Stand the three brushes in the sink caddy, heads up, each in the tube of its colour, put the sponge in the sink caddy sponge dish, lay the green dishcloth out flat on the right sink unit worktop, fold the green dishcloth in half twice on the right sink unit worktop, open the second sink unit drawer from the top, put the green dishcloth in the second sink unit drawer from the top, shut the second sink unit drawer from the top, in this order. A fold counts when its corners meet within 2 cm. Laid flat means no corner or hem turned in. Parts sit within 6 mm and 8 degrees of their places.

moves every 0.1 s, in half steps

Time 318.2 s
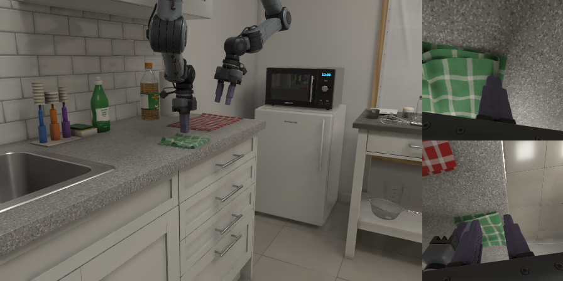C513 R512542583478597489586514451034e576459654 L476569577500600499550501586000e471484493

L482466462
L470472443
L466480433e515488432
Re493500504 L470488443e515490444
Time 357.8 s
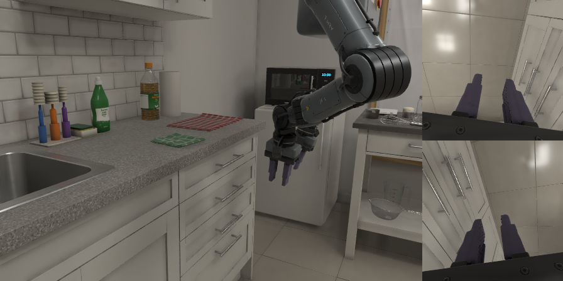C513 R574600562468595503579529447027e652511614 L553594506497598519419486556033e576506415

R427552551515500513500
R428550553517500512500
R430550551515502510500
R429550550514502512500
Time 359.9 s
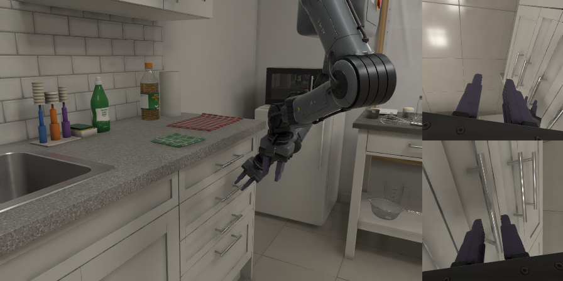C513 R531631592446579531568562460027e620526599 L548592515494596527420479556033e570509417

L468486559515504504500e455522513
L465482565517504506500e447522518
L465480567520506506500e440522519
L465476570521506505500e435520522
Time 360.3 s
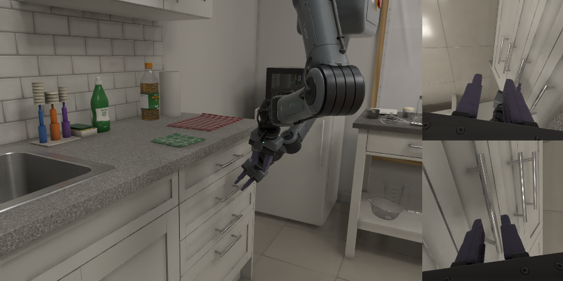C513 R531631592446579531568562460027e620526599 L541588530491591540423468555033e559514420

L462474570520506503500e429518524
L464472569518508502500e422514526
L464472563518510502500e418508527
L464470557516510502500e415502527
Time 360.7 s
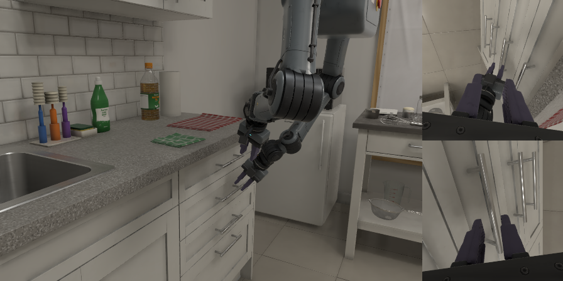C513 R531631592446579531568562460027e620526599 L532582544492585553427459555033e542517426

L464472549513510499500e412496530
L463474542510510499500e409490530
L460476533506510497500e410482528
L457476525503510497500e413476528
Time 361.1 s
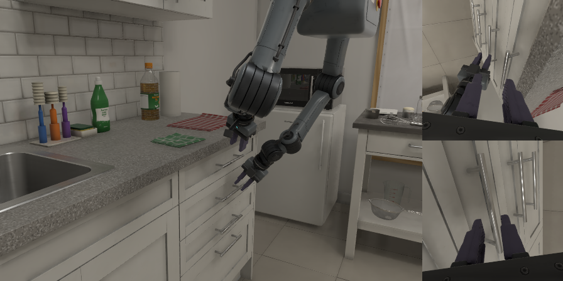C513 R531631592446579531568562460027e620526599 L524576553496581558431456557033e522515433

L452480513500508497500e416470526
L449482505494506497500e419466526
L446482496492502497500e423460524
L442482489492500497500e429454519
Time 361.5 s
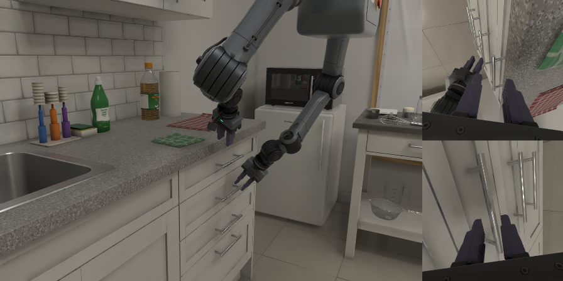C513 R531631592446579531568562460027e620526599 L512572554499584555432459561033e504508438

L438484482489498497500e436452517
L437484478486496500500e442452517
L435482476486494500500e447452515
L437480472486492500500e455454511
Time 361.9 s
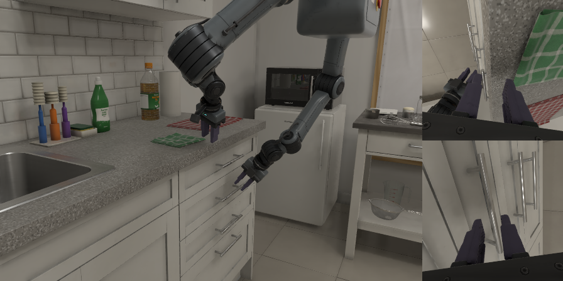C513 R531631592446579531568562460027e620526599 L498568548498589546429466562033e491497441

L440478469486492500500e462456509
L444480471486492500500e467458509
L448480472487490501500e473462507
L455482474490490501500e477466505
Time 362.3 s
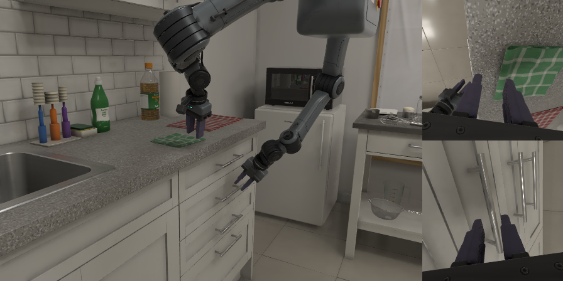C513 R531631592446579531568562460027e620525599 L486563542494593537425471560033e484488442

L462482478490490501500e482472504
L468484481493492501500e487478504
L476488487494494500500e490484501
R500500500 L487494490e494490503
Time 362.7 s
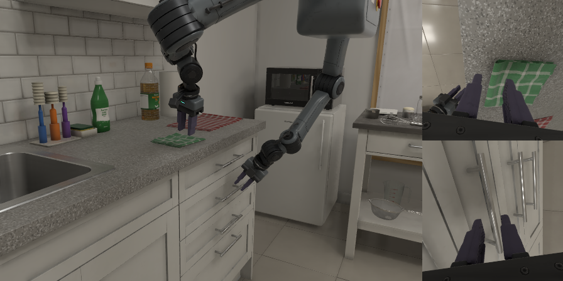C513 R531631592446579531568562460027e620526599 L479560538492594532422474557033e480482442

L494496497499500501500
L499500499499500501500
hold
hold
hold
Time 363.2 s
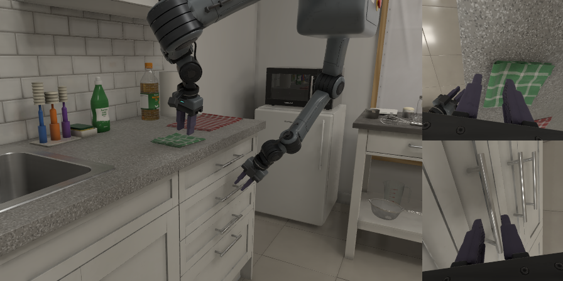C513 R531631592446579531568562460027e620526599 L479560538492594532422474557033e480482443

R494506503
R490514507
R481524510
R476534512
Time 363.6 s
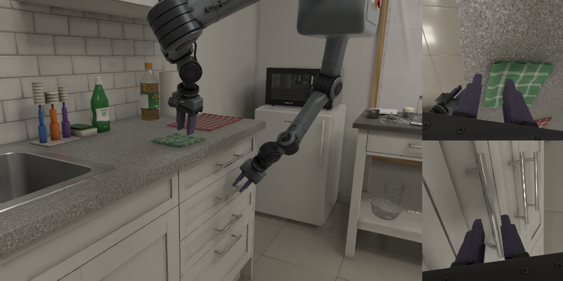C513 R529634594446579531568562460027e616526597 L479560538492594532422474557033e480482443

R470538515
R471536517
R480526511
R489516505
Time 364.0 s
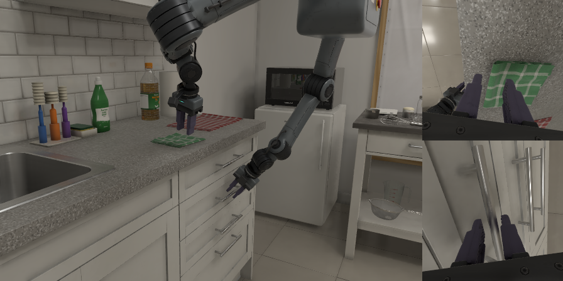C513 R523641597446578531568562460027e606527590 L479560538492595532422474557033e480482443

R496508504500500497500
hold
hold
R501500499500500500473
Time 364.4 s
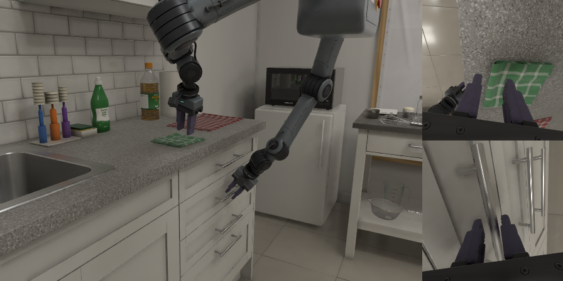C513 R522642597447579531568561460027e604527590 L479560538492594532422474557033e480482443

hold
R500500500
hold
hold
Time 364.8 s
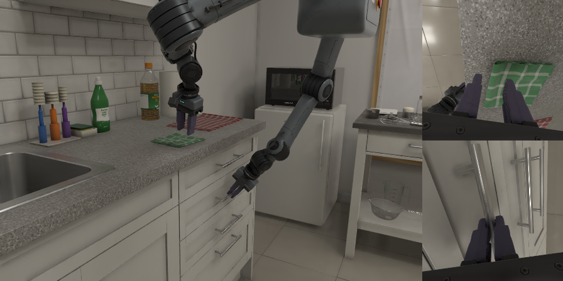C513 R523643597447579531568561460012e604527589 L479560538492595532422474557033e480482443

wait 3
R503498500501500501500
R511498495
R533498482
R557498467501500501500
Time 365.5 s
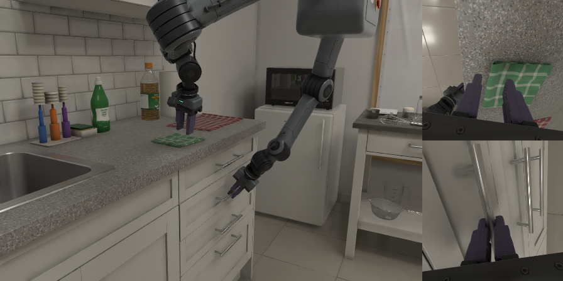C513 R524643596447579531568562460012e606527589 L478560538492594532422474557033e480482443

R586498450
R601498441e569502502
R600498442e564500500
R590498449e557500492
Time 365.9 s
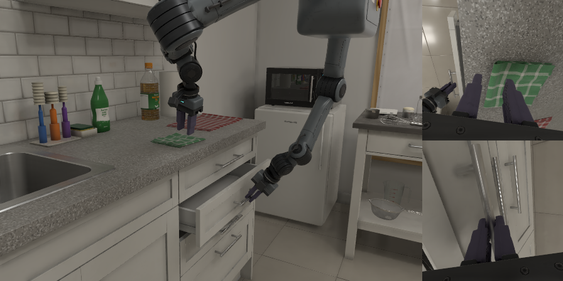C513 R544642585447579531568562460012e620528589 L479560538492595532422474557033e480482443

R586498450
R590498449
R596498446
R597498445
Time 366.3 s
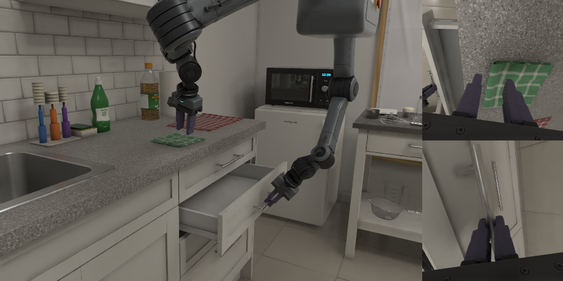C513 R562642574446578531568562460012e630528585 L479560538492594532422474557033e480482443

R597498445 L503502500
R594498445
R594498445
R597498445
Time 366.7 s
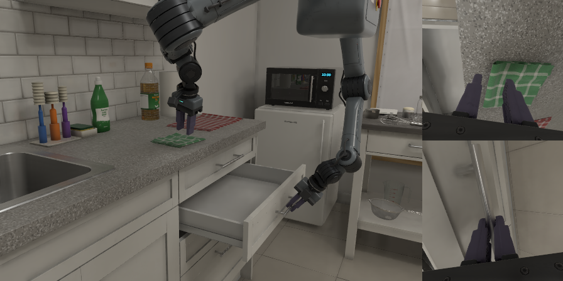C513 R581642563446578532567562461012e639526578 L479560538492594532422474557033e480482443

R598498444e529494458
R598498444
R593498446
R586498450
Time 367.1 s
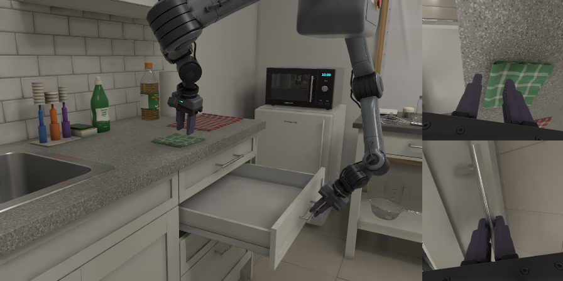C513 R600642552446578531567563460012e645525567 L479560538492595532422474557033e480482443

R568498461
R547498474
R521498488
R507498496
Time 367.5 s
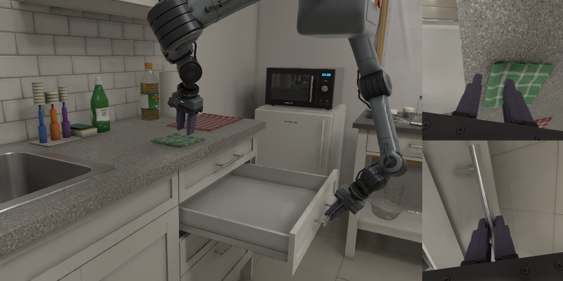C513 R610642546446578531568562460012e647523559 L479560538492595532422474557033e480482443

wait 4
R503498500501500499515
hold
hold
hold
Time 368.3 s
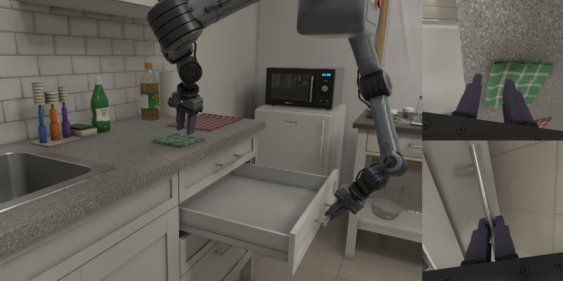C513 R610642546446579531568562460019e647523559 L479560538492594532422474557033e480482443

hold
hold
hold
hold
R503496497
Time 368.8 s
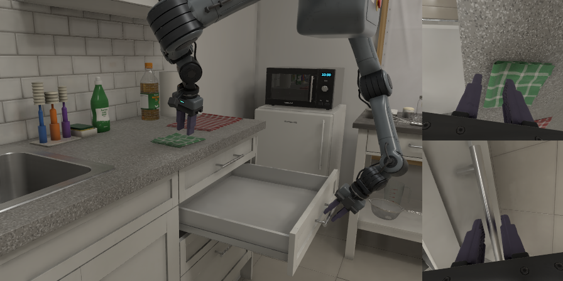C513 R611642546447579532568562461027e647523560 L479560538492595532422474557033e480482443

R509488494
R519474490
R527458485499500499500
R526442483497500497507
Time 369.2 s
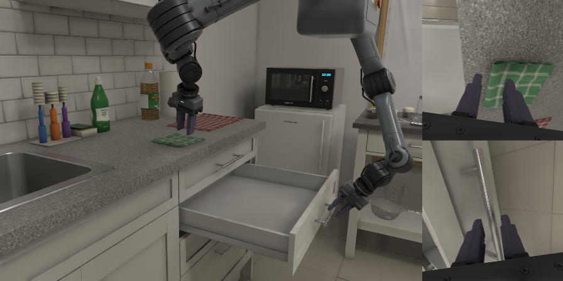C513 R614637544447579531568561460027e653521564 L479560538492594532422474557033e480482443

R517426486497500494500
R503414492494500491500e541480577
R487408498492498489500
R470408507486498488500
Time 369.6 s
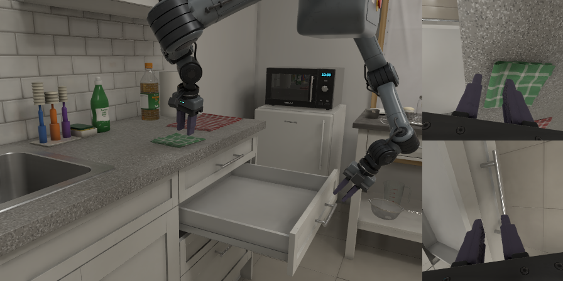C513 R616618542453584527573554458027e662517580 L479560538492594532422474557033e480482443

R456410509480496491500
R443416516476492495500
R432428522472490500500
R423438524467490501500e478466610
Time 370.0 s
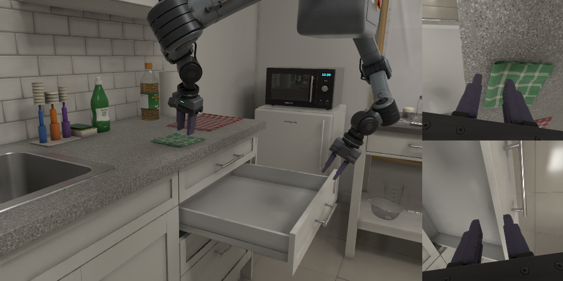C513 R602598545457590506578541452034e663508607 L479560538492594532422474557033e480482443

R418444524465490504500e469460614
R413448526466490505500
R412450527466490505500
R410450525467490504500
